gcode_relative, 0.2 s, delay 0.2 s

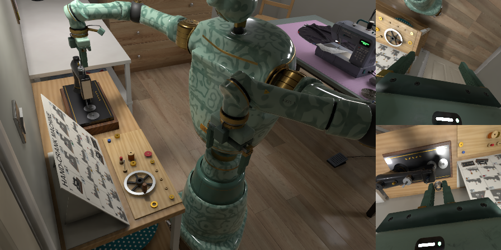R 393 -517 331, 2 2 -100, 16 99 2, 20. L 338 258 381, 0 0 -100, 0 100 0, 110. Base. Camera 802 599 940, -53 -57 -63, -77 64 7

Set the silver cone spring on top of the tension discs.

T1 G91 G1 X-7.1 Y-37.0 Z-5.2 A-0.1 B0.1 C-1.2 S18.2
